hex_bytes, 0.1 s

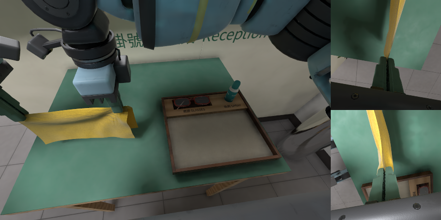R -107 244 197, -1 100 0, -13 0 99, 2. L -313 244 174, 0 100 0, 10 0 -99, 2. Base. Head -7 53. Camera 409, 0 80 61, 100 0 0

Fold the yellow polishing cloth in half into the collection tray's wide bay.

800800800800800800FF7800800800800800800FD5800800800800800
